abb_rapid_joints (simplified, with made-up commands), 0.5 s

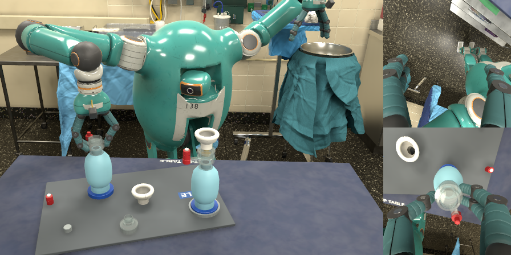R joints 99 105 -81 108 -73 88 -58, 388 -438 164, 2 0 -100, -12 -99 -1, 35, tips 0 -25 144, 12 27 146, -12 26 146. L joints 40 123 13 111 -42 111 -51, 254 359 359, 0 -1 -100, 0 -100 1, 126, tips 0 75 145, 12 -74 147, -12 -74 147. Torso joints 467. Base. Camera 1297 -594 647, -81 39 -44, 42 91 1
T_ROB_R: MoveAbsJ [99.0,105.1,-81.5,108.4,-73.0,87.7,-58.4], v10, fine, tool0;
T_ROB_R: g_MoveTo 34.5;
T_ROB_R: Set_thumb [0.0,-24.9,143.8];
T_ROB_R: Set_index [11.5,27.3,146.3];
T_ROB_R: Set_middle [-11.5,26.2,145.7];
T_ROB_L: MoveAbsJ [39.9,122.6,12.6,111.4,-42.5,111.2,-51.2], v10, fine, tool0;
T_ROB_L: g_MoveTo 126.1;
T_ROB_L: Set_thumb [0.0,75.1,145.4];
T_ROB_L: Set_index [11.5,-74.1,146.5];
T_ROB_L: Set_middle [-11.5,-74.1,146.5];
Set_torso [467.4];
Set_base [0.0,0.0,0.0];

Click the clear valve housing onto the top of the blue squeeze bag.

T_ROB_R: MoveAbsJ [99.3,105.1,-80.9,108.3,-72.5,88.9,-58.4], v10, fine, tool0;
T_ROB_R: g_MoveTo 20.1;
T_ROB_R: Set_thumb [0.0,13.5,123.4];
T_ROB_R: Set_index [11.5,-8.2,132.4];
T_ROB_R: Set_middle [-11.5,-7.2,132.2];
T_ROB_L: MoveAbsJ [40.6,122.5,12.7,111.3,-42.3,111.6,-50.9], v10, fine, tool0;
Set_torso [466.4];
Set_base [0.0,-0.2,0.0];
